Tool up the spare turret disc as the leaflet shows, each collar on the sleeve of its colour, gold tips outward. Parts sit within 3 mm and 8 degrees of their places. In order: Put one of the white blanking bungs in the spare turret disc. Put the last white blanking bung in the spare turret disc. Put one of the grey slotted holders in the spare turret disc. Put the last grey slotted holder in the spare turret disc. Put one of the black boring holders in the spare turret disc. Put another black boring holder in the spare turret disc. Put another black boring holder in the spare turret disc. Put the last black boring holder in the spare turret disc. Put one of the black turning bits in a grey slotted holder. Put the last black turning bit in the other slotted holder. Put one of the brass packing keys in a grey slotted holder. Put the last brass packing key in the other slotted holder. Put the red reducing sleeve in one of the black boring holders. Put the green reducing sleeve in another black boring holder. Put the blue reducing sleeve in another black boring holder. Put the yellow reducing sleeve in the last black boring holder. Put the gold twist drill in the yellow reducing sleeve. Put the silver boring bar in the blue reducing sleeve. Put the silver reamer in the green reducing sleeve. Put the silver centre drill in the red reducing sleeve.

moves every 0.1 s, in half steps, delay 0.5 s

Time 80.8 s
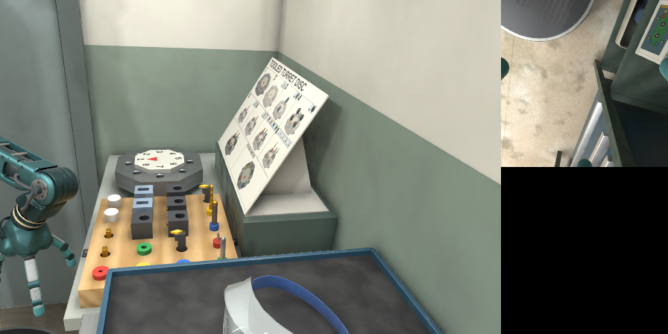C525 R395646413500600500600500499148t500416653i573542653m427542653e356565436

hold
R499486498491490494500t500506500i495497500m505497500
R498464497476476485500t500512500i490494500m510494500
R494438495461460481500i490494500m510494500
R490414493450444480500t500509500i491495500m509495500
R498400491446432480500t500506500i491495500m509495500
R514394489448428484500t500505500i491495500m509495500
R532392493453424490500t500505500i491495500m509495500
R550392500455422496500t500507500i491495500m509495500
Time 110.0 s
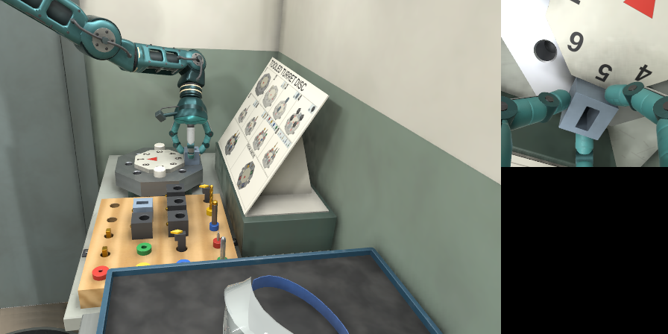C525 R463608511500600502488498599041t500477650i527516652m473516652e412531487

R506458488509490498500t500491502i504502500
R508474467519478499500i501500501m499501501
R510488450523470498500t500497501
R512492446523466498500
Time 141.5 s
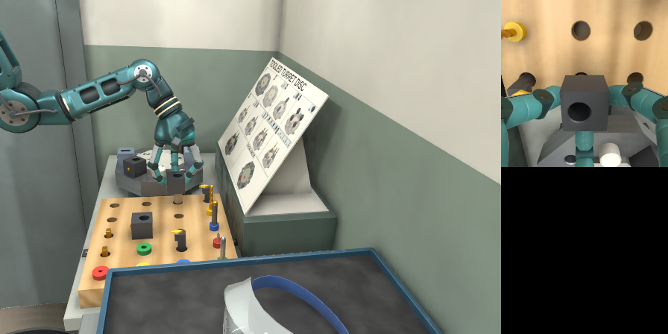C525 R460603463500600501405500532038t500470651i526515651m480511649e382563450

R490496570550572528500i466479477
R497498560544576529500i466478477m526485484
R507500550538578531500i466478477
R517500543537578533500i466478477
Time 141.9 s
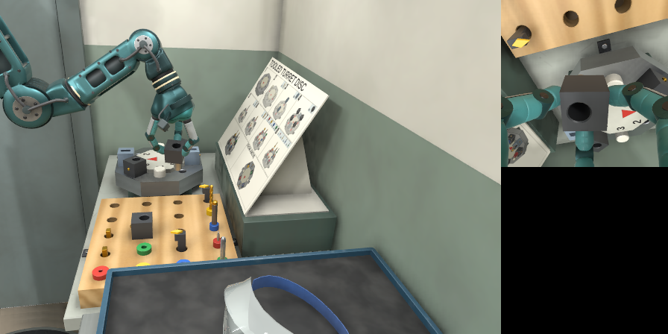C525 R458590475498597526416484552038t500470651i526515651m480511649e388561452

R525498534533578531500i466478477
R532498523530582530500i466478477
R536498515527582530500i466478477
R539496509525582531500i466478477
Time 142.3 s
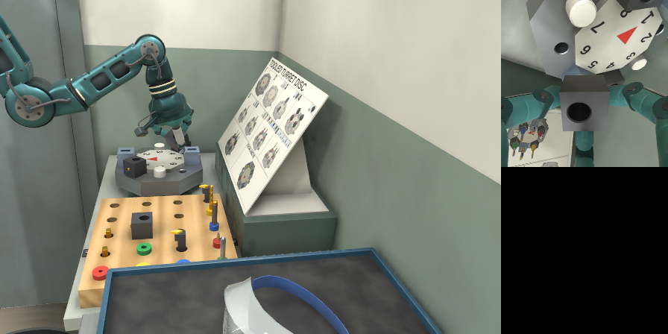C525 R457589493507578562465444575038t500470651i526515651m480511649e389561452

R541496502523584531500i466478477m525485484
R538496494521582532500i466478476
R534496492521582535500i466477476
R527494490519582536500i467477476
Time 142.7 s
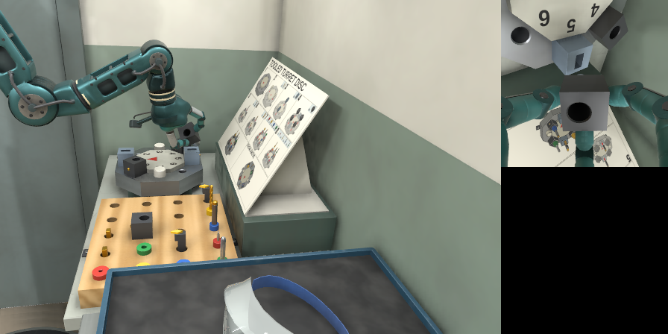C525 R464589500531566568524425562038t500470651i526515651m480511649e390560453

R519496489519580539500i467477476
R509494486517580543500i467477476
R498494487513578545500i467477477
R486494491511574549500i467477477
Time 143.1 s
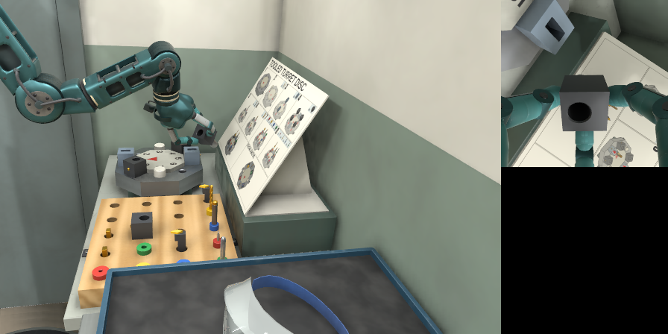C525 R473589500554566552568429519038t500470651i526515651m480511649e393559454

R472494493509570553500i467477477
R456494495504568559500i467477477
R445498496501562562500i467477476m525486485
R442514498497552557500i467477476
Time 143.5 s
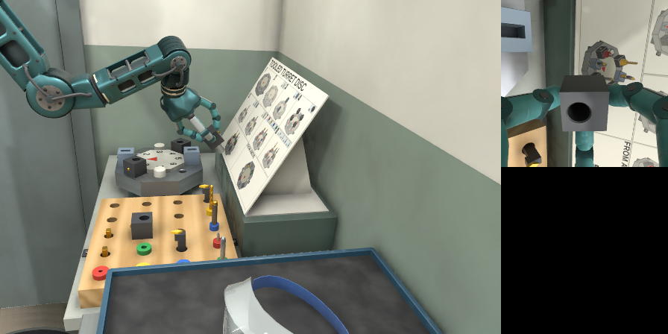C525 R477589497557577529582450471038t500470651i526515651m480511649e398556456

R450530497493538545500i467476476
R470538497496518525500i467476476
R490534497i467476476
R499518498i467476476
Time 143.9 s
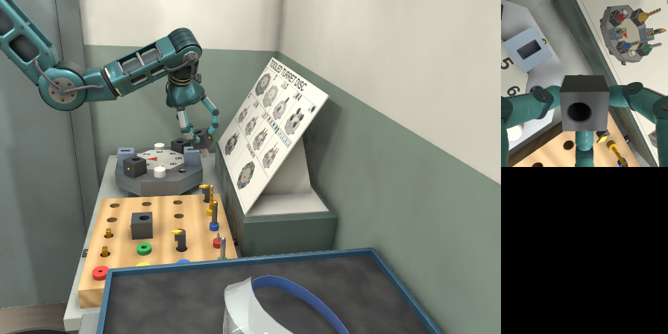C525 R469589495527596507563488423038t500470651i526515651m480511649e404552458

Rt500530485i467476476m524486485
Ri467476476
Ri467476476
R497496500500502500500i467476476m524486486
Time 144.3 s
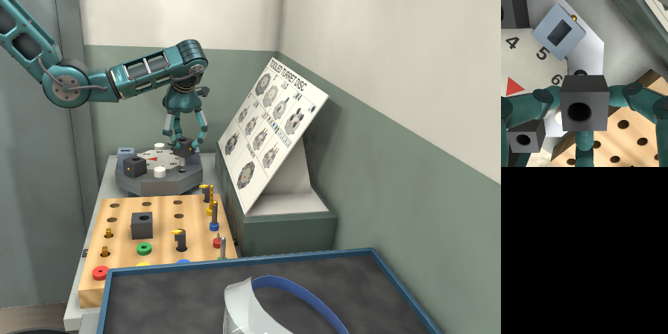C525 R460596495501600501545501411038t500470651i526515651m480511650e406551458

Ri467476476
R500500500i467476476
R500504500498500501500i467476476
R498506501i467476476
R498506501i467476475
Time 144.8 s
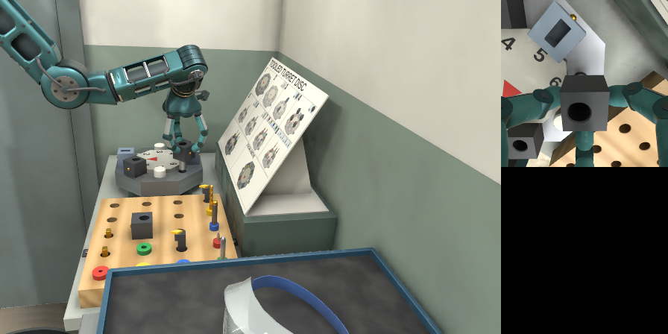C525 R460598495501600502545501411038t500470651i526515651m480511650e405551458

R500506500i467475475
R500506500t501530484i467475475m523486486
R500506500i467475475
R500508500i467475475
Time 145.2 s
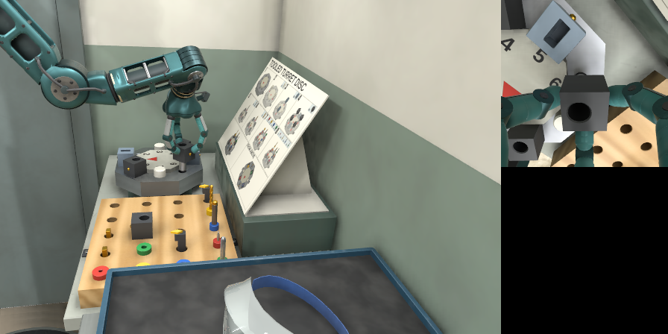C525 R460599495501600501544501410038t500470651i526515651m480512650e405551458

R500508500i467475475
R500506500i467475475
R500506500i467475475m523486487
R500506500i467475475
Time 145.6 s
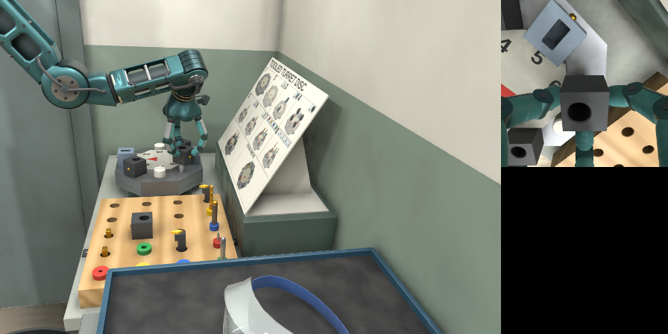C525 R460601495500600501545500410038t500470651i526515651m480512650e405551458

R500508500i467475475
R500508500i467475475m523487487
R500506500i467475475
R500506500499500498500i466475474
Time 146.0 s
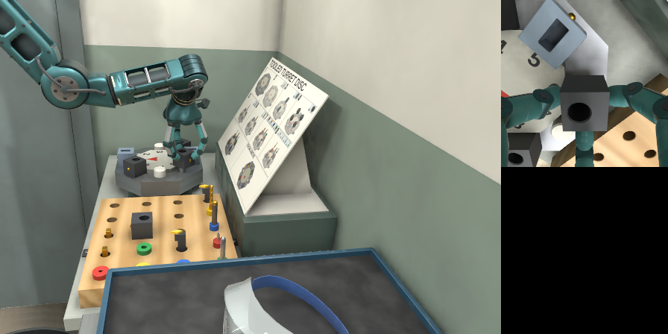C525 R460603495500600501545500410038t500470651i526515651m480512650e405551458

R500508500i466475474
R500508500i467475474
Ri467475474m522487487
R500498500i466475474
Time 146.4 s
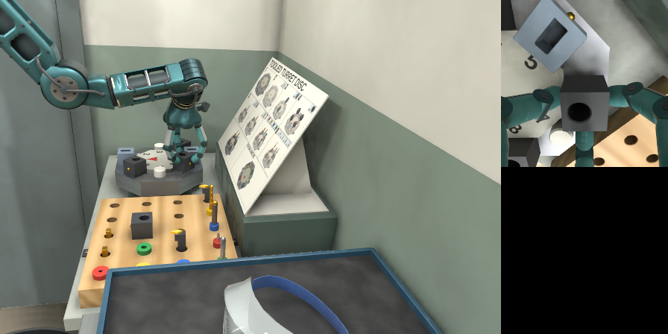C525 R460606495500600501545501410038t500470651i526515651m480512650e405551458

Rt501530484i467475474
Rt501530484i467475474
R500500500t501527486i468478478m520488489
Rt500513495i485488492m509494496
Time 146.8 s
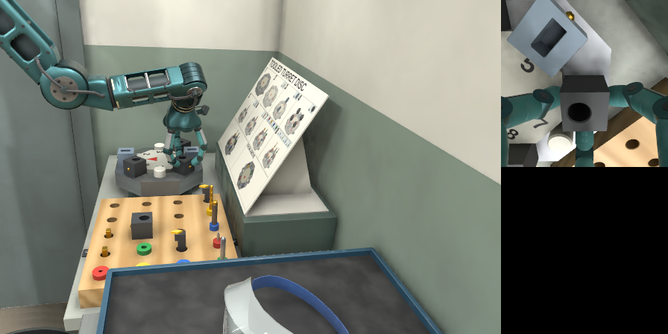C525 R460608495501600500545500410038t500470651i526515651m480512650e404552458

R500500500500502500500t500499500i500500501m500500501
Ri501500500m499500500
Rt500499500i501501500m499501500
R500502500t500499500i501501500m498501500
Rt500497500i502501500m497502500
R500486500t500494500i505503500m491505501
R499466498t500493500
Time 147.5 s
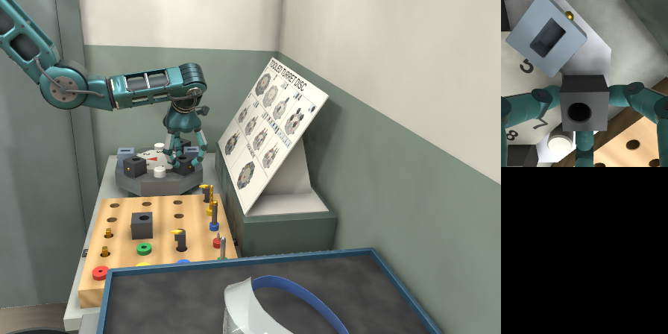C525 R460608495501600500544500410042t500468652i527516652m479512650e404552458

R505454479497512500500t500497501i503502501m493504502
R511452454494530499500t500500501m496502501
R516466424492550496500
R517486398489568496500
R510498386490578497500
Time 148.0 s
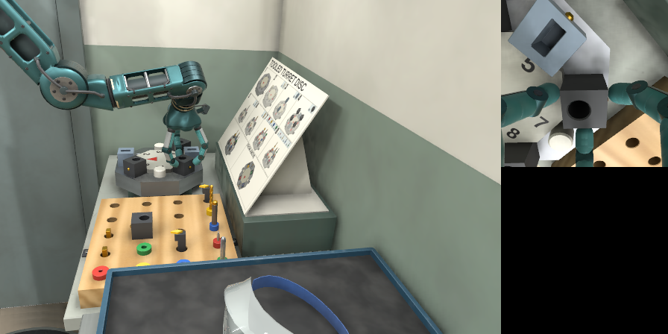C525 R460607495501600500544500410049t500465652i530517652m475514651e404552458

R502500384493580498500
R493500386496582498500m499500500
R484500390498582497500
R475500396499582496500
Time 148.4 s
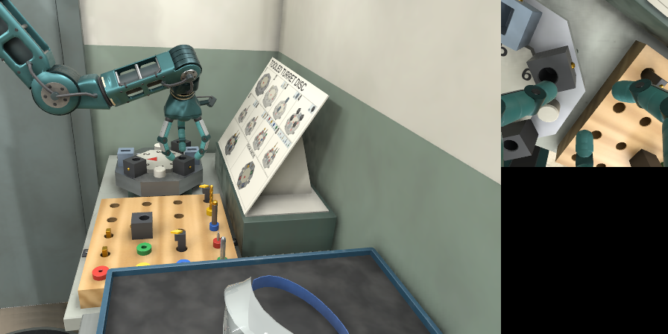C525 R462598485502600496524496403059t500462653i533519653m468518652e402554454

R472500401502582496500
R465506406506582495500
R462516411508582494500
R466540431506566495500
